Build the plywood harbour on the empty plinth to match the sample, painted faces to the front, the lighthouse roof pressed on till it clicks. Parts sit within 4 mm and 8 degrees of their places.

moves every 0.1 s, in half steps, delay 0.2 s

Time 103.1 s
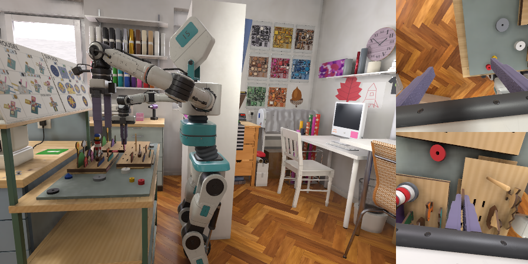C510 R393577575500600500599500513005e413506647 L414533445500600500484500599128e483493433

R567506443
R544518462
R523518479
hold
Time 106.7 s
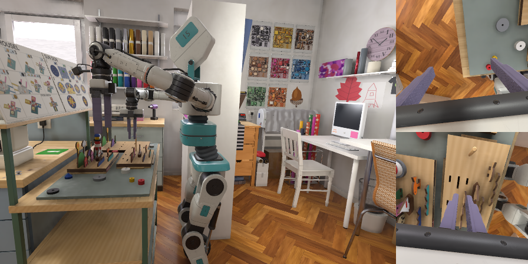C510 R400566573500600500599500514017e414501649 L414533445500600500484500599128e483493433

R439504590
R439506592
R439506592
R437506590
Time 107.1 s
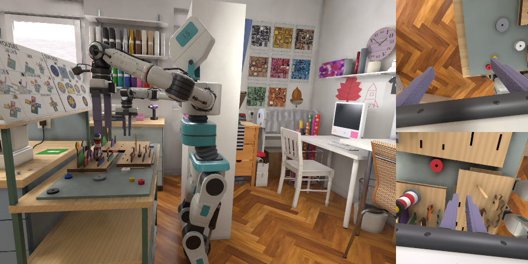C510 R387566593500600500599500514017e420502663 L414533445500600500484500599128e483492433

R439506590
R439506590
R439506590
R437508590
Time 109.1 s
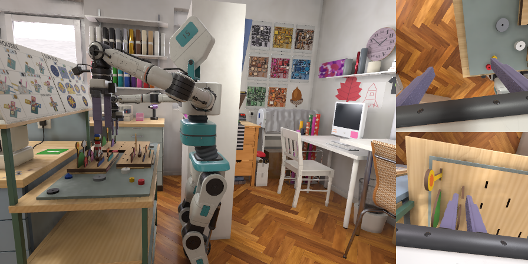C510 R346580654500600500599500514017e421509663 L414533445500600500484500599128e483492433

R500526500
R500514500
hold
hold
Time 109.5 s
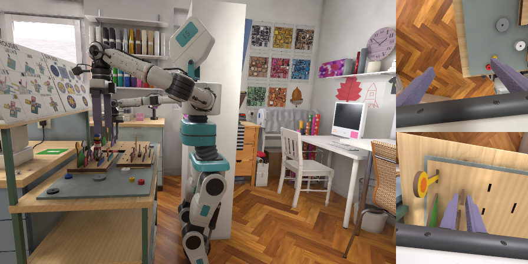C510 R346588654500600500599500514017e420512662 L414533445500600500484500599128e483492433

R500498500500500500483
hold
R500500500
hold
hold
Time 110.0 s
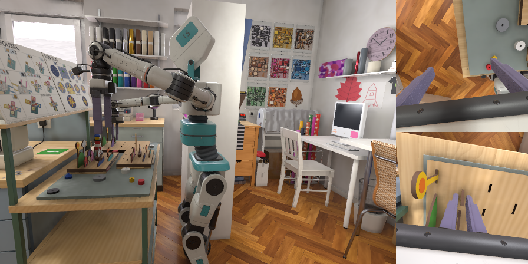C510 R346588654500600500599500514016e420512662 L414533445500600500484500599128e483492433

hold
R500498500
R500480500
R500462500
R500460500
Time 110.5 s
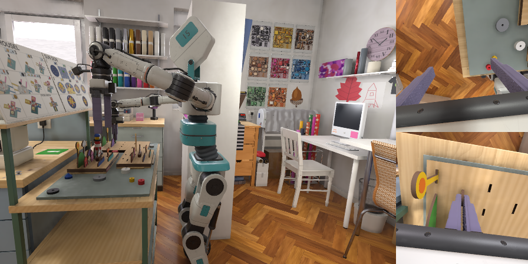C510 R346587654500600500599500514005e421511663 L414533445500600500484500599128e483492433

R503470494
R523484465
R546492434e521488535
R560496417
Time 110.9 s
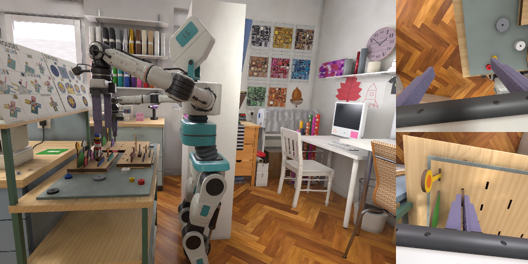C510 R347580653500600500599500514005e422508666 L414533445500600500484500599128e483492433

R565498410
R565498408
R565496408
R563496408
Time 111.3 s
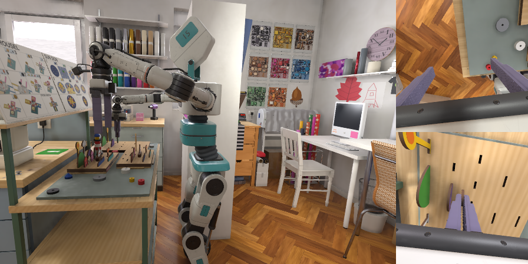C510 R360579634499600501599501514005e426507671 L414533445500600500484500599128e483492433

R563496408
R563498408
R563498408
R565498410e478496467
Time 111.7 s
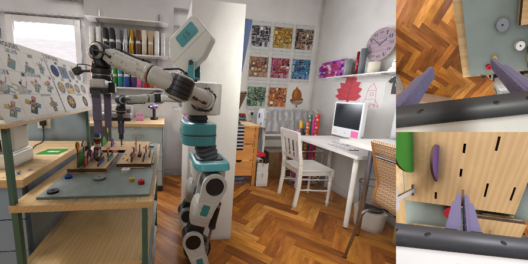C510 R374578614499600500599501514005e424507669 L414533445500600500484500599128e483492433

R567498410e477492462
R567496412e476498456
R570496415
R572500419
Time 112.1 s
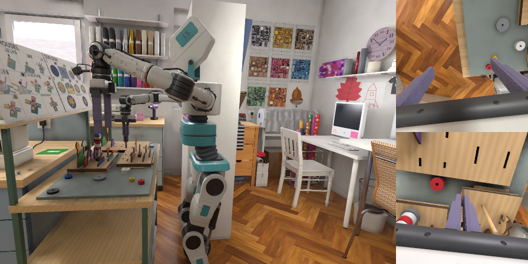C510 R388578594499600501599501514005e419506661 L414533445500600500484500599128e483492433

R569502427
R552510445
R533518466
R516516486
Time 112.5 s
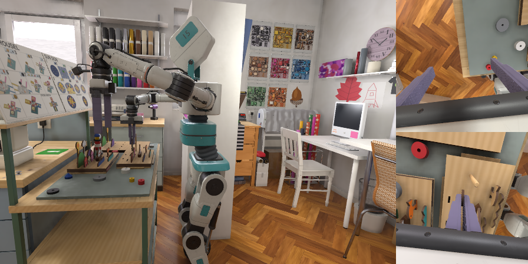C510 R403578577499600500599501514005e415507650 L414533445500600500484500599128e483492433

hold
hold
hold
R498504500
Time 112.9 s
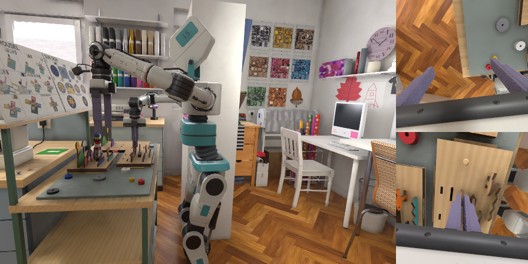C510 R406580574500600500599500514005e414509649 L414533446500600500484500599128e483492433

R498510500
R500512500
R500510498
R500508500
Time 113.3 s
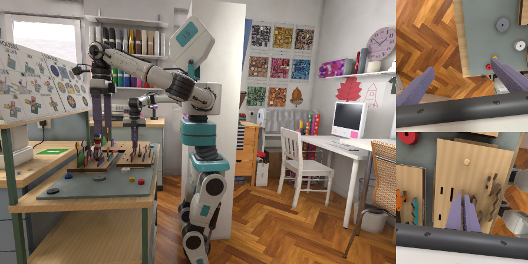C510 R406582574500600500599500514005e414510649 L414533445500600500484500599128e483492433

hold
R500500500
hold
R500500500
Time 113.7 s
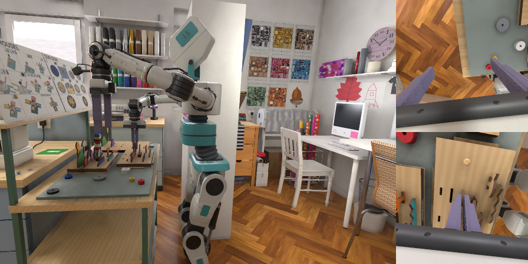C510 R406583574500600500599500514005e414510649 L414533445500600500484500599128e483492433

R500510500
R500518500
R500516500
R500508500500500500512
hold
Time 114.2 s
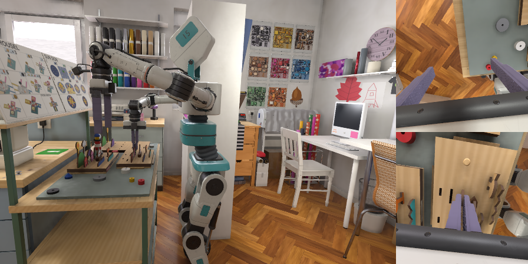C510 R406585574500600500599500514005e414511649 L414533445500600500484500599128e483492433

hold
hold
R500496500
R500472500
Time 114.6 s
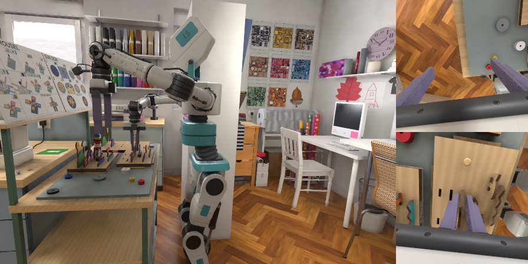C510 R406586574500600500599500514017e414512649 L414533445500600500484500599128e483492433

R500442500
R498418500
R491412505
R460440523
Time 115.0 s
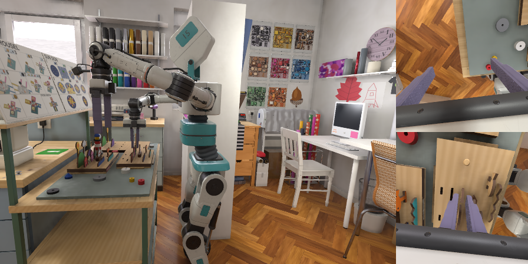C510 R406577574500600500599500514017e414506649 L414533445500600500484500599128e483492433

R428478540
R412502550
R408510554
R411510558e508498517
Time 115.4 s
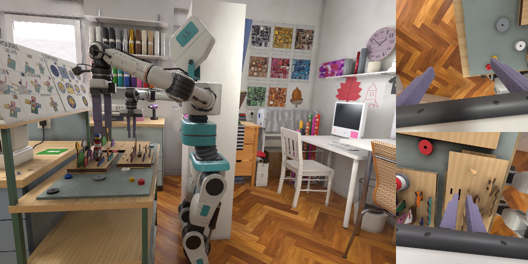C510 R395567580500600500599500514017e416503653 L414533446500600500484500599128e483492433

R414510565
R423510574
R434510584
R437510586
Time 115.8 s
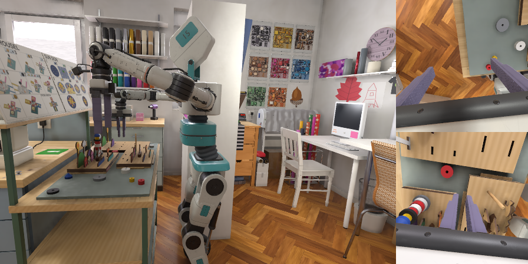C510 R376569594501600500599499514017e417503657 L414533445500600500484500599128e483492433

R439510586
R439510586
R437510586
R440514584
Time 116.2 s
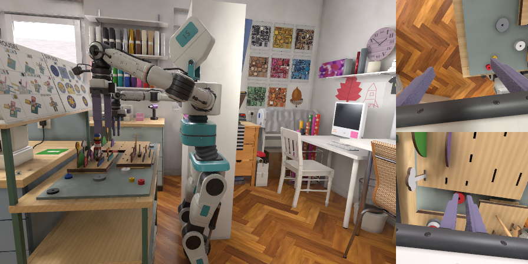C510 R362571613501600500599499514017e420505662 L414533445500600500484500599128e483492433

R445522577
R465530550
R485534522
R493522505
